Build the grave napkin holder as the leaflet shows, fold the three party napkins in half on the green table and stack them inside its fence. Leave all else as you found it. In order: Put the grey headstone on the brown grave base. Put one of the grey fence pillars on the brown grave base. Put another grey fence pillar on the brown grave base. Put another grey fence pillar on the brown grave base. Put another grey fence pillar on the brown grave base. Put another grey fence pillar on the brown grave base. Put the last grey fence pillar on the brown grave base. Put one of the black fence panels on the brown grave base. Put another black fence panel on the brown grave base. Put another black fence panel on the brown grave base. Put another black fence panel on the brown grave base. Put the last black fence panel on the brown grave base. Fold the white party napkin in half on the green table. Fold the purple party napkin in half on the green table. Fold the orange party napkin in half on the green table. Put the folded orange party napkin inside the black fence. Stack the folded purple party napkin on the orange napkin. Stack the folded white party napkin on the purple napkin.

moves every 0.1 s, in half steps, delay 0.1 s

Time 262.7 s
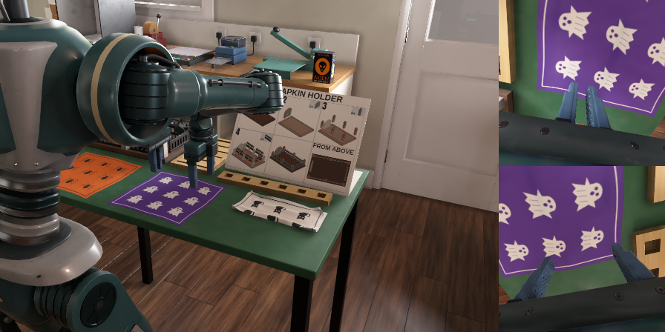C525 R472647540500600501542499591086e512565482 L436648554501600502458502409014e365567550

R494504487500500500460 L496506489
R488510474500500500460 L489510478
R483512465500500500460 L487514470498500502500
R480514462 L485518465
R481516465498500502500 L487520468
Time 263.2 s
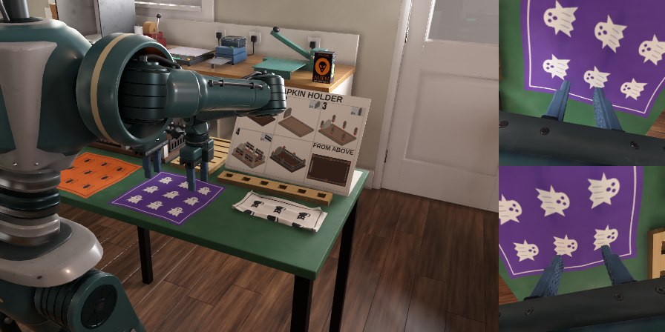C525 R468649533500600501542499591048e514566480 L433651547500600501458501409034e363569550

R486526472 L490528474498500500500
R493532481 L494532485
R496530489 L499528496
R498520498 L500518498
R500514500 L500512500
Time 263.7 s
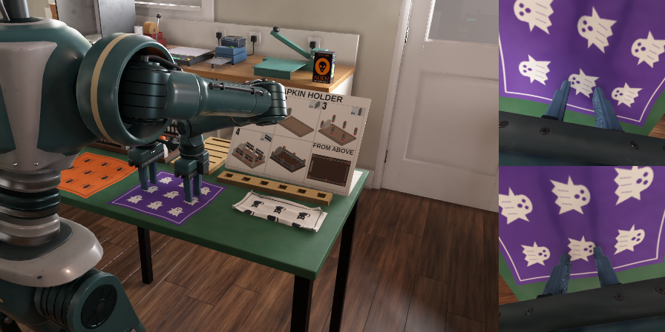C525 R466656529500600500542500591035e514570479 L432658544500600500458500409034e363573549

R500510500 L500510500
R500508500 L500510500
R500506500 L500508500
hold
hold
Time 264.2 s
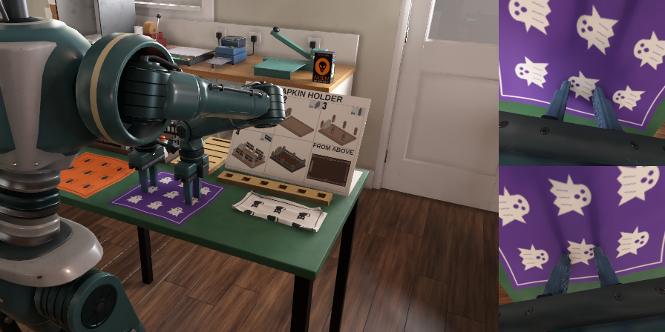C525 R466658529500600500542500591035e513571479 L432659544500600500458500409034e363574548

R500504500500500500494 L500506500500500500495
hold
hold
L500504502
R500502500498500500495 L500504502502500500494
hold
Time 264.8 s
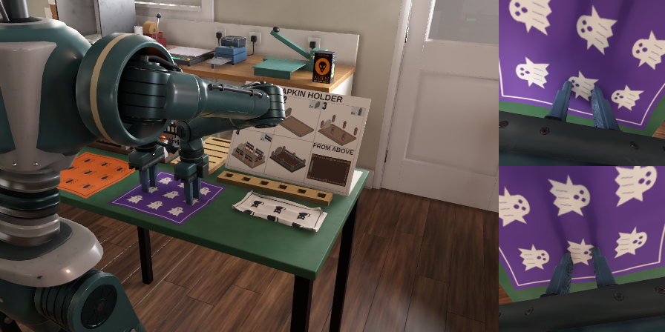C525 R466658529500600500542500591025e513571479 L432659543500600499458500409026e363574548

hold
hold
R500502500500500500495 L500504502500500500495
hold
hold
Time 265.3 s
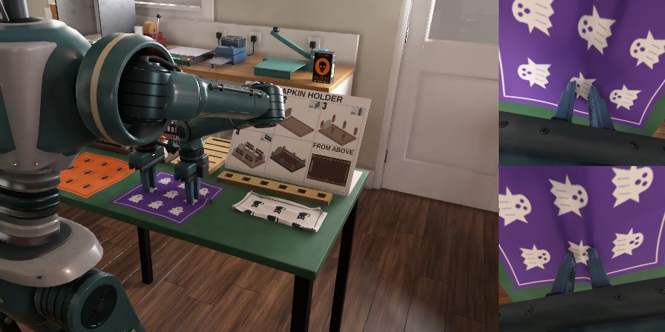C525 R466658529500600500543500591019e513571479 L432659543500600500457499410020e363574548

hold
R500502498500500500494 L499504504500500500494
hold
hold
hold
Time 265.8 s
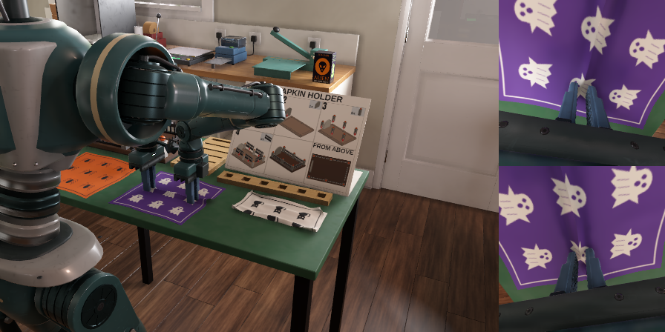C525 R466658529500600500542500591014e513571479 L432659543500600499457499410014e363574548

R502502500500500500496 L500504502502500500496
hold
L498504502500500500497
hold
R502504502498500500497 L500504502500500500497
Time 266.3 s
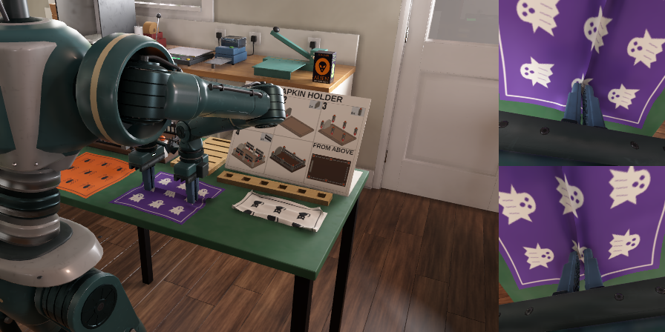C525 R466658528500600500542500591009e513571479 L432659543500600499457500410005e363574548

hold
R500502500500500500505 L500504502502498500505
hold
R500502500500500500495 L498504500500500500495
hold
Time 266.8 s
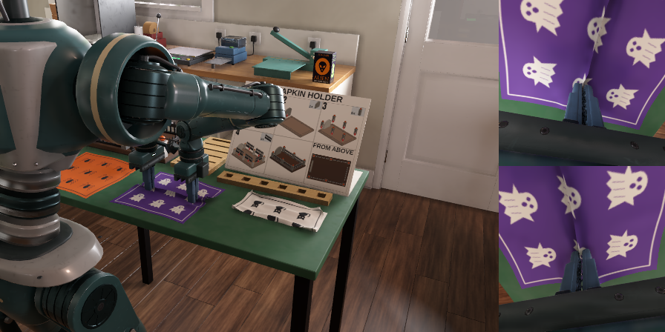C525 R466658529500600500542500591002e513571479 L432659544500600500458500409003e363574548

hold
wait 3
R500498500 L500500502
R500492500e502488502 L500494502
R500480502 L500480502
R500468502 L498468500
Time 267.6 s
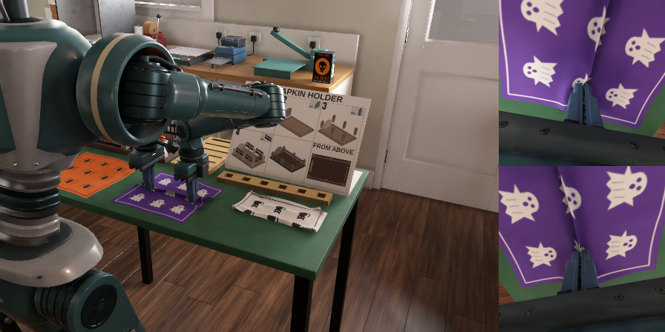C525 R466656529500600500542500591002e514569479 L432658544500600500457500410002e363573549

R500466500 L500464500e497476508
R502464500 L500466500
R500466500 L500466500
R500464500 L500464500
R500466500 L500464500
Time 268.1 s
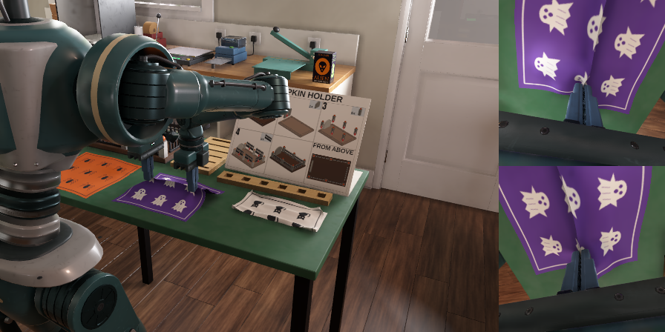C525 R466647529500600500542500591002e516565479 L432649544500600500457500410002e361567550

R500466500 L500466498
R500466502 L500468500
R500466502 L500466500
R502466502 L500466502
R501466504e507476497 L501466504
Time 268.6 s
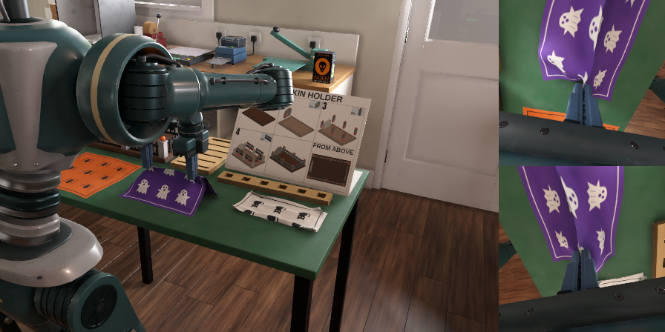C525 R466638529500600500542500591002e517560478 L432639544500600500458500409002e360563551

R503468507e502474502 L503466507
R504468511e502480500 L505468509
R506470513e500486502 L506470513
R508470515 L508470515
R509472518 L510470516
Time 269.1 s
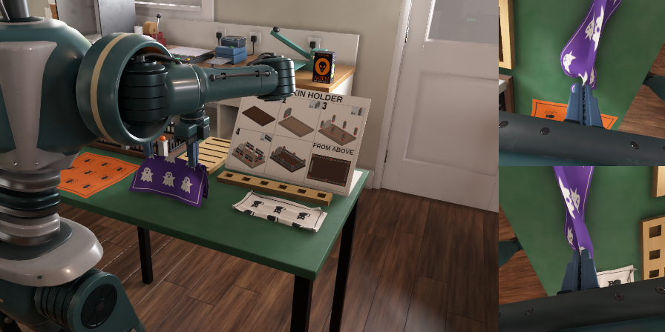C525 R468629531500600500542500591002e518555478 L433631546500600500458500409002e360558552

R509472520 L509472518
R506480513 L506480513
R503488509 L503488509
R501494504
hold
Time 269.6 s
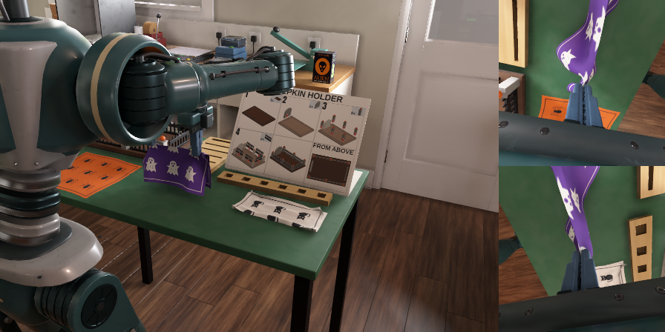C525 R469623535500600500542500591002e517553479 L435625550500600500457500410002e361556552

hold
hold
hold
hold
hold
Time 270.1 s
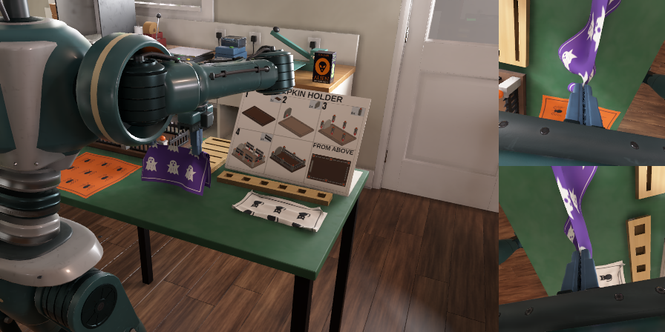C525 R469623535500600500542500591002e517553479 L435625550500600500457500409002e361556552

hold
hold
hold
hold
hold
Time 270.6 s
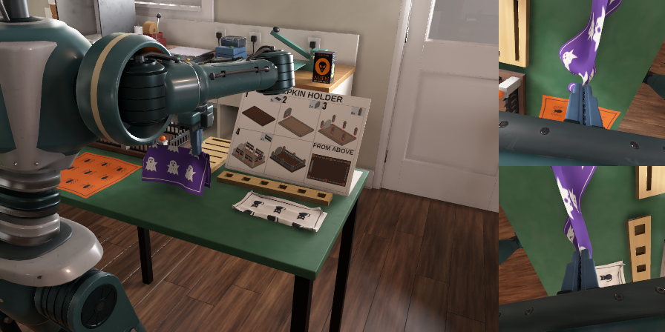C525 R469623535500600500542500591002e517553479 L435625550500600500457500409002e361556552

hold
hold
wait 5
R501500504 L503500505
R505500509 L505500509
R508502513 L508500515
